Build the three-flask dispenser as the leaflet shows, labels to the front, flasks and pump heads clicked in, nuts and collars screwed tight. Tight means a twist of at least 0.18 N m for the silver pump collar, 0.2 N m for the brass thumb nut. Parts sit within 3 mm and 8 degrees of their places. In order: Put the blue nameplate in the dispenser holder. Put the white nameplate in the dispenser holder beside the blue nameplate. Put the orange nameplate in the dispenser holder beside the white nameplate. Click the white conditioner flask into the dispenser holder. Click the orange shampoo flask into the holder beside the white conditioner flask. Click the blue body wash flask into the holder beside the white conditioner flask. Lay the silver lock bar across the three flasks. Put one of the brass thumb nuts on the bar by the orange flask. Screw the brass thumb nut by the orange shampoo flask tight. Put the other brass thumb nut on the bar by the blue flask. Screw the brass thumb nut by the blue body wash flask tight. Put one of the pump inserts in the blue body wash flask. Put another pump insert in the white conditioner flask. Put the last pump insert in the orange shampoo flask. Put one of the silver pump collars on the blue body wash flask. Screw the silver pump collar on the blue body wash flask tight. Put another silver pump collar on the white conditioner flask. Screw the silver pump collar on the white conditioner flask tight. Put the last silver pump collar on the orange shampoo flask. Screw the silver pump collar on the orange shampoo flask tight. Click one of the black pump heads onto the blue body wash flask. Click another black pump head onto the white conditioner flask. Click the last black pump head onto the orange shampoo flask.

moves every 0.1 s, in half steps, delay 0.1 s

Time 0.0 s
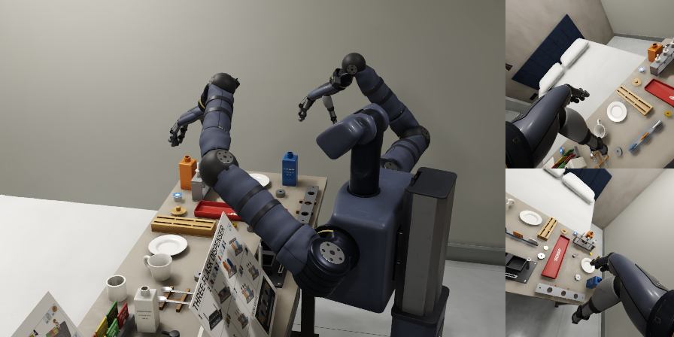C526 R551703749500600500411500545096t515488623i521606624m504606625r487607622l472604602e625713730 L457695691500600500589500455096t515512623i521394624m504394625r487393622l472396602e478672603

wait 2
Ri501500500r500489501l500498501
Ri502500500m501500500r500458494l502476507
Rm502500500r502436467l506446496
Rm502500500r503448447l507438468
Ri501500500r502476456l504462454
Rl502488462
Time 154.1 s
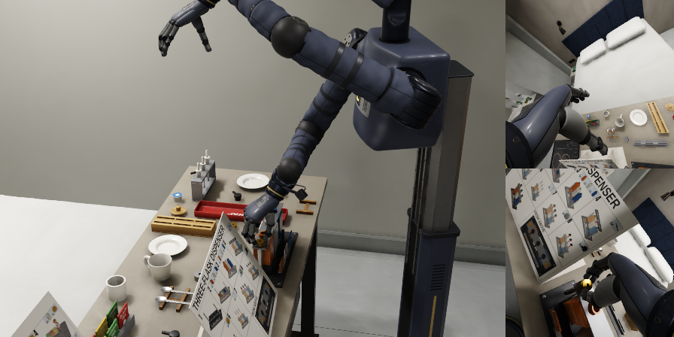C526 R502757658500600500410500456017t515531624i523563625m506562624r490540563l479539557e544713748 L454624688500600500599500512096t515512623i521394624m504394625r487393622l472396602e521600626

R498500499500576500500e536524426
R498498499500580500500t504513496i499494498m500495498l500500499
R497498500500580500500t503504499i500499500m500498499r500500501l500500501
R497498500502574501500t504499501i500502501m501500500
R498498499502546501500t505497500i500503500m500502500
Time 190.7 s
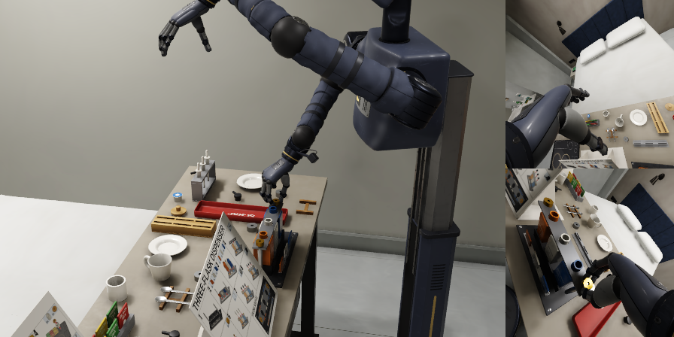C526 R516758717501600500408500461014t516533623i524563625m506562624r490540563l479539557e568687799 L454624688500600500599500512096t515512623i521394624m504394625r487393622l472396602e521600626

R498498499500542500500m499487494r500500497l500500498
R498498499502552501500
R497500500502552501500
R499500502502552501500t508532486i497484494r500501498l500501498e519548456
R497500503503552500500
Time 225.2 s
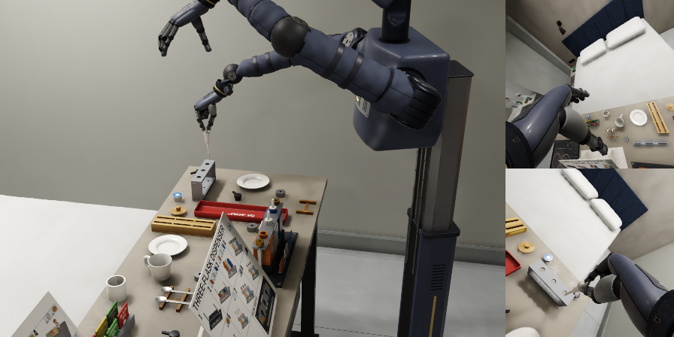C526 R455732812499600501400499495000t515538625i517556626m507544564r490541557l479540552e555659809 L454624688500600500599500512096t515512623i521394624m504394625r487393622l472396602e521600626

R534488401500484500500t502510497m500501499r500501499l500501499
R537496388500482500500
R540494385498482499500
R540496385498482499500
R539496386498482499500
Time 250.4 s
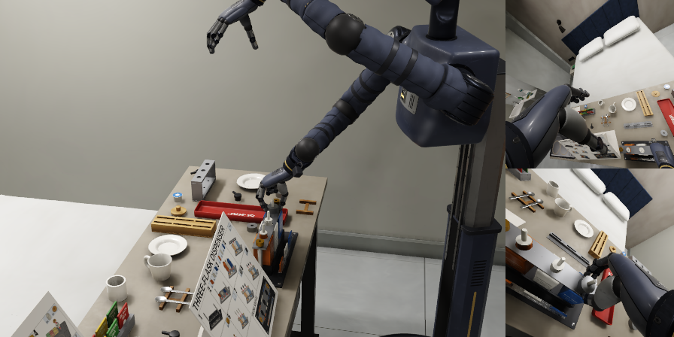C526 R513757706501600499402501522027t509526624i525568625m506568624r490541557l479541552e577706772 L486624692500600500599500512096t515512623i521394624m504394625r487393622l472396602e553600630

R499500502503554500500t514520494r500502499
R498498499501534498500
Rt515519494
R497498495
Rt516519494i498489497
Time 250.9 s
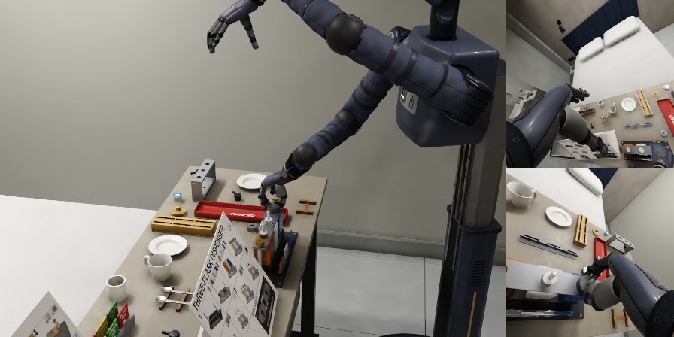C526 R513757706501600500416501554025t509527623i524569625m506566624r490543556l478542551e577710762 L486624692500600500599500512096t515512623i521394624m504394625r487393622l472396602e553600630

hold
hold
R497500495t512515496i498492498m499496499
Rt504505499i499497499m500499499
R497500495t500499500i500501500m500501500
R495500496500502500500t500498500i500502500m501502500
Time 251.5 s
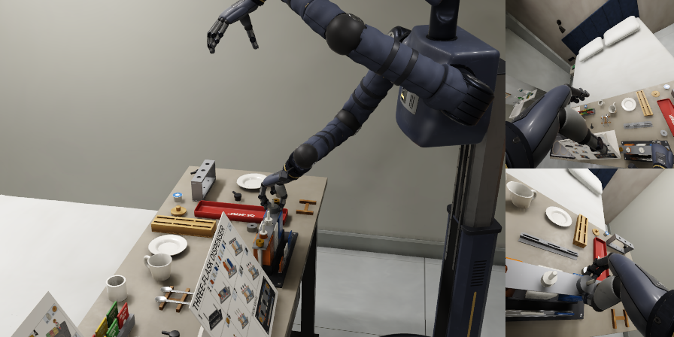C526 R513757706500600500416500554026t511526623i524569625m506566624r490543556l478542551e577710762 L486623692500600500599500512096t515512623i521394624m504394625r487393622l472396602e553600630

R497498497t501497500i500504500m500503500
R500496497t501497500i500505500m500505500
Rt504495500m500506501r500500503l500499501
Rt505496501r500499504l501498505
Ri500501501m500503502r500498507l500499504
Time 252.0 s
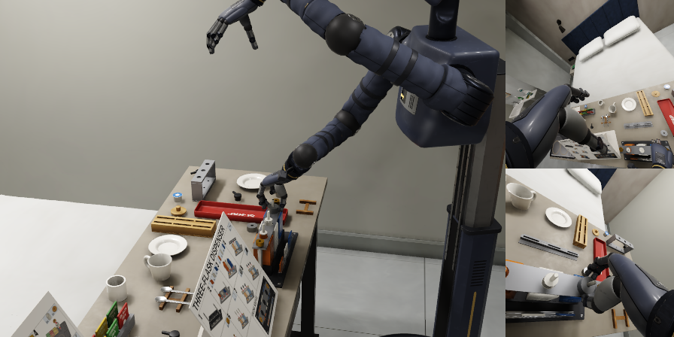C526 R512757706500600500416500555035t510521623i524573625m506570624r490543556l478542551e576710761 L486624692500600500599500512096t515512623i521394624m504394625r487393622l472396602e553600630

R500500500t502500501m500502501l500499503
Rr500500503l500500502
Rr500500502
Rr500500502l500500502
R502500501
Rt501500500r500500502l500500502
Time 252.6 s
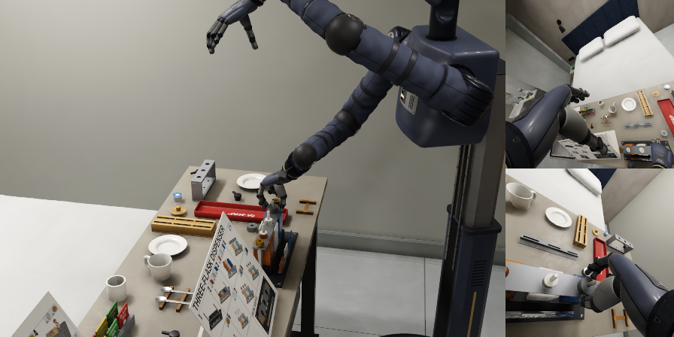C526 R512757706500600500416500555041t514519625i524575626m506575625r490541565l478540557e576710761 L486624692500600500599500512096t515512623i521394624m504394625r487393622l472396602e553600630

Rr500499501
Rl501500501
hold
R501488498
R501470498l500499501
R501450508
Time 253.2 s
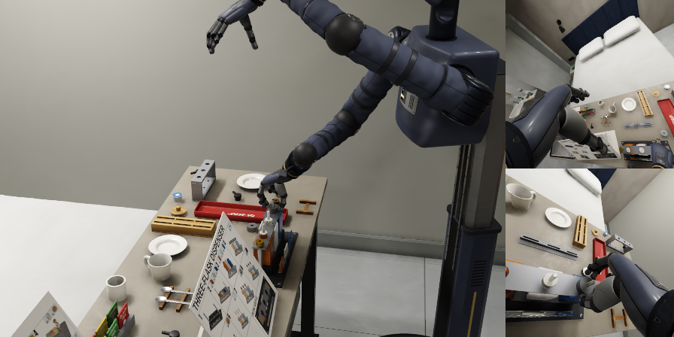C526 R513755706500600500416500555041t515519625i524575626m506575625r490540566l479540559e576710761 L486624692500600500599500512096t515512623i521394624m504394625r487393622l472396602e553600630

R502436520
R504452542500494500500t500496500i500504500m500504500e498480548
R509492570500484500500e520472582
R511526593500478500500e541464603
R510540603500478500500e553456605
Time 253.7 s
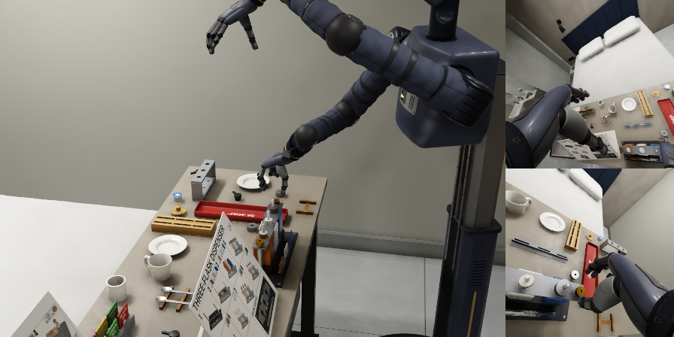C526 R514746717500600500412500548048t515516625i524578626m506579626r490540566l478539560e577706772 L486624691500600500599500512096t515512623i521394624m504394625r487393622l472396602e553600630

R512546607500478500500e554446600
R513548605500478500500e550438592
R513548605500478500500e545434583
R510546606500478500500e540432570
R510546606497478500500e533432560
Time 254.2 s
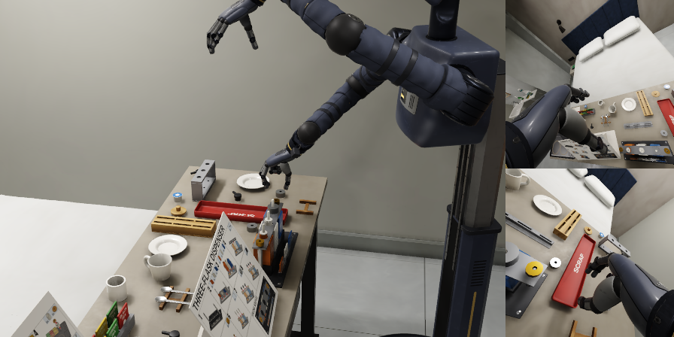C526 R517759747500600501404500528049t515515625i524579626m506579626r490540566l478539560e590691798 L486624692500600500599500512096t515512623i521394624m504394625r487393622l472396602e553600630

R512546607499478502500e528438547
R513548605500478500500e522446537
R512548604500478500500
R511544601500480500500
R511540593500482500500
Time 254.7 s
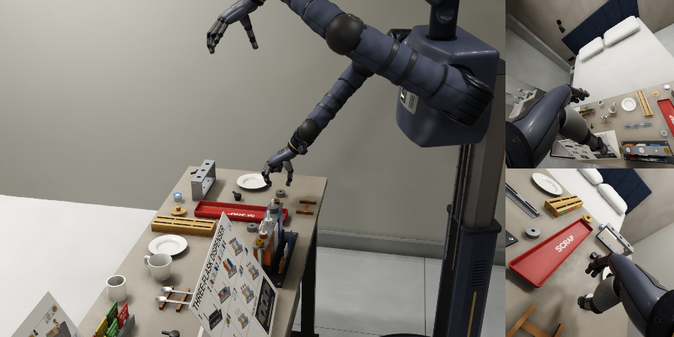C526 R520772776500600500400500508049t515515625i524579626m506579626r490540566l478539560e597676809 L486624692500600500599500512096t515512623i521394624m504394625r487393622l472396602e553600630

R509532576499484502500
R506524552499488502500
R503514531500494500500
R500504513
hold
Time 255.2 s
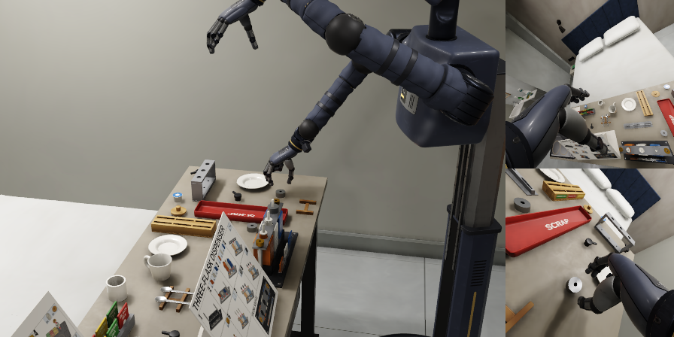C526 R522779791500600500400500497049t515515625i524579626m506579626r490540566l478539560e597673811 L486624692500600500599500512096t515512623i521394624m504394625r487393622l472396602e553600630

hold
R501500498
R502506494
R502516486
R500524482
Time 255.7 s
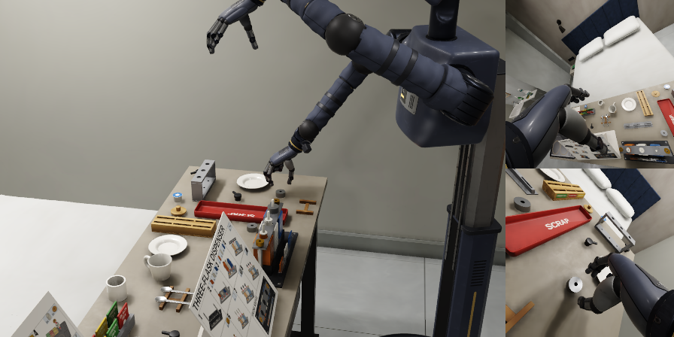C526 R522780791500600500400500497049t515515625i524579626m506579626r490540566l478539560e598673811 L486624692500600500599500512096t515512623i521394624m504394625r487393622l472396602e553600630

R501530480
R500530484502498501500t500510500i500491500m500491500
R501528493t500512500i500488500m500488500
R501520498t500503500i499498500m500499500
R500510500t500508498i499496499m500496499r500500499l501500499
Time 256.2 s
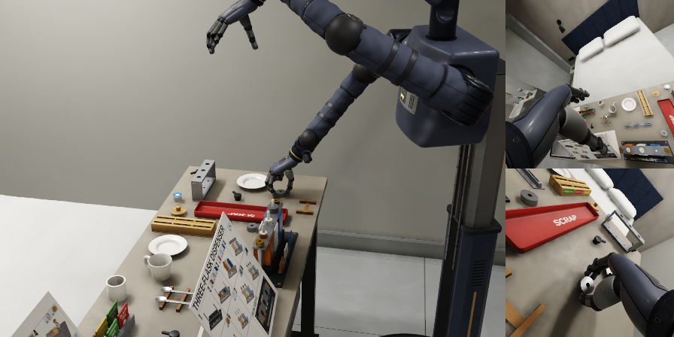C526 R522788787500600500400500496032t515523625i524570626m506570626r490540566l478539560e598681807 L486624692500600500599500512096t515512623i521394624m504394625r487393622l472396602e553600630

Rt501514496i499494498m500494497r500500497l501500497
Rt501519495i499490498m500490497
Ri499491498r500500497l501500497
Ri499491498r500500497l501501497
hold
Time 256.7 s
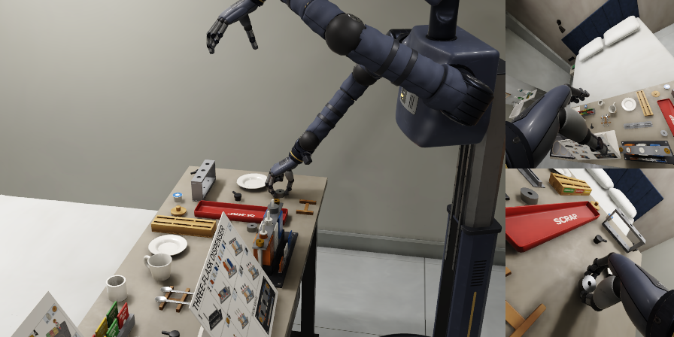C526 R522789787500600500400500496029t515526624i524570625m506570625r490540562l479539556e598682806 L486624692500600500599500512096t515512623i521394624m504394625r487393622l472396602e553600630

Rt501513497i499492498m500494498r500500497l500500498
Rt501510498i499494499m500495499r500500497l500500498
R500488500l500500498
R500470500r500501498l500501498
R499454492
R498442475498498499500
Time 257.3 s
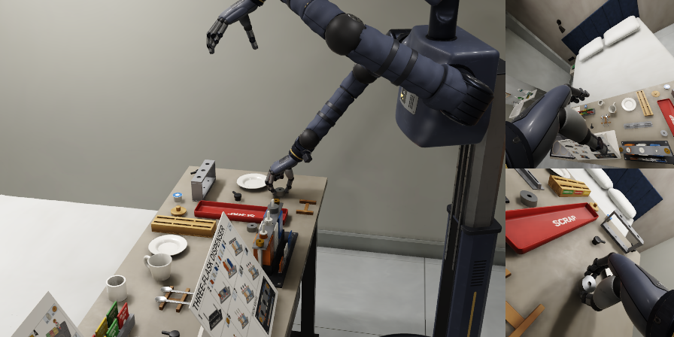C526 R522787787500600501400500496029t515526624i524570625m506570625r490540558l479540553e598680808 L486624692500600500599500512096t515512623i521394624m504394625r487393622l472396602e553600630

R493440450498492499500t502511498r499501499l500501499
R488446424500488500500t502512497
R487452407500486500500r500501499l500501499e479490500
R487452400500484500500r500502499e474496496
R484450398500484500500t501513497i499492498m500494498
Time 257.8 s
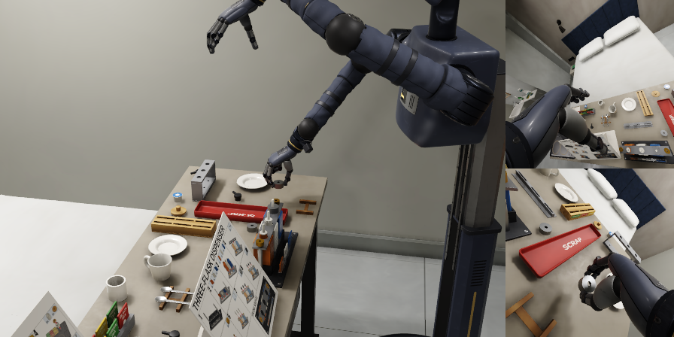C526 R520771771500600500401500489029t516526624i524570625m506570625r490541557l478541551e595672811 L486624692500600500599500512096t515512623i521394624m504394625r487393622l472396602e553600630

R484450398498484499500t501514497
R486450399498484499500t501515496i499491498m500493498
R486450399500484500500
R486450396500484500500i499492498
R484450398500484500500
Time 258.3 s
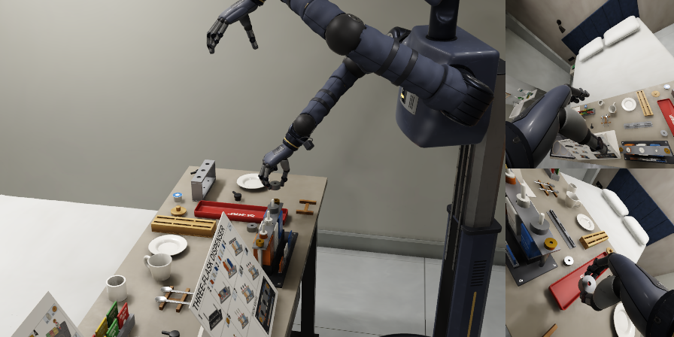C526 R516757744500600500404500474029t516526624i524570625m507570625r490543556l478542551e587676807 L486624692500600500599500512096t515512623i521394624m504394625r487393622l472396602e553600630

R486450399500484500500
R486450399500484500500e448526456
R484450398498484499500e445524451
R484450398497484500500e443524444
R485454401499482502500e443520441
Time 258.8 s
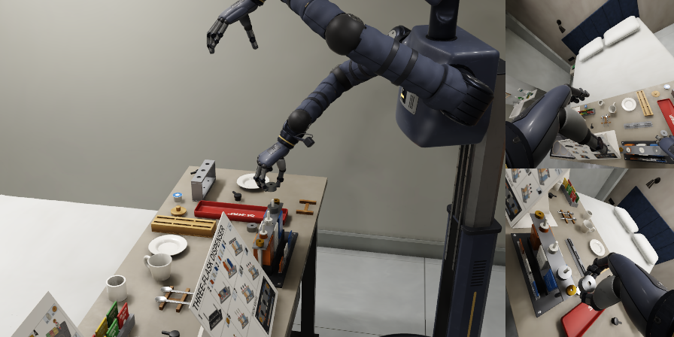C526 R512743716500600500409500459029t516526624i524570625m507570625r490543556l478542551e574684795 L486624692500600500599500512096t515512623i521394624m504394625r487393622l472396602e553600630

R488458406500480500500
R489478417500484500500
R490514434500492500500
R494536458
R499540483
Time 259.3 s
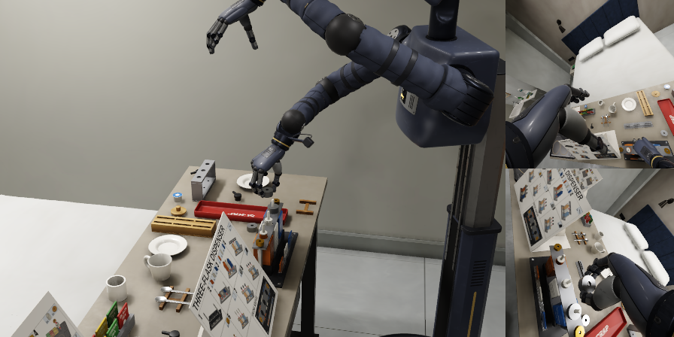C526 R508737692500600500415500447029t516526624i524570625m507570625r490543556l478542551e562690780 L486624692500600500599500512096t515512623i521394624m504394625r487393622l472396602e553600630

R500530497
hold
hold
hold
hold
